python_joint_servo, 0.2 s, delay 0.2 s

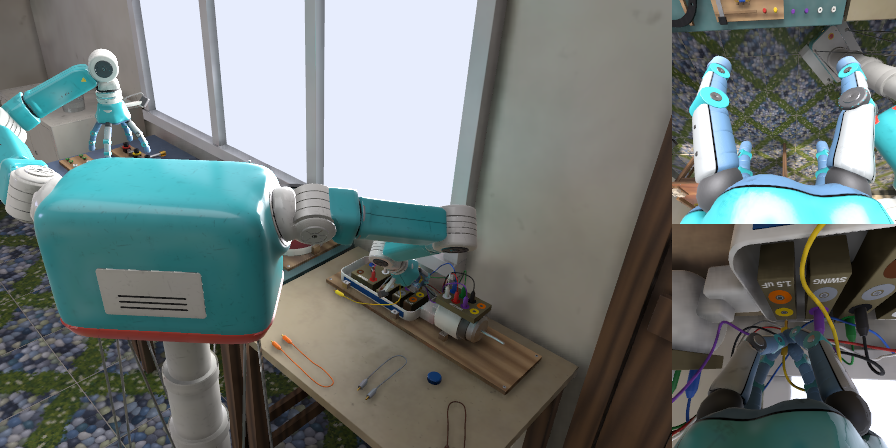R joints 24 79 -66 109 19 -67 71, 379 -550 97, 39 -51 -77, 90 4 44, 2, tips 0 -1 121, 6 0 123, 0 14 120, -12 0 120. L joints 78 62 -41 108 -77 115 -24, 406 259 474, 1 0 -100, 0 -100 0, 126, tips 0 73 123, 73 0 123, 0 -73 123, -73 0 123. Torso joints 569. Base. Camera -930 -368 1046, 86 4 -50, 5 -100 2
right.servo_j([0.425, 1.371, -1.154, 1.903, 0.327, -1.162, 1.235])
right.gripper.move(0.002)
right.move_thumb(0.000, -0.001, 0.121)
right.move_index(0.006, 0.000, 0.123)
right.move_middle(0.000, 0.014, 0.120)
right.move_ring(-0.012, 0.000, 0.120)
left.servo_j([1.369, 1.086, -0.721, 1.886, -1.337, 2.010, -0.419])
left.gripper.move(0.126)
left.move_thumb(0.000, 0.073, 0.123)
left.move_index(0.073, 0.000, 0.123)
left.move_middle(0.000, -0.073, 0.123)
left.move_ring(-0.073, 0.000, 0.123)
torso.move(0.569)
base.move(0.000, 0.000, 0.000)

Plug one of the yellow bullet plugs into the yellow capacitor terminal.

right.servo_j([0.427, 1.374, -1.168, 1.889, 0.334, -1.130, 1.185])
right.gripper.move(0.000)
right.move_thumb(0.000, 0.019, 0.105)
right.move_index(-0.026, 0.000, 0.094)
right.move_middle(0.000, -0.013, 0.100)
right.move_ring(0.014, 0.000, 0.101)
